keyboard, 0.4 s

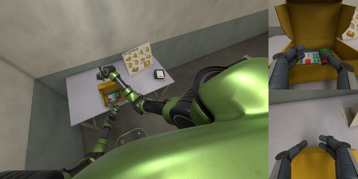R -297 701 536, -21 85 49, 91 0 40, 30, tips 0 -24 145, 12 24 146, -12 22 147. L -228 883 387, -31 12 94, 95 11 30, 45, tips 0 32 146, 12 -30 147, -12 -30 146. Base. Camera 972, 0 87 50, 100 0 0

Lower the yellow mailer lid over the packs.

L> z8 middle 0 -2 1
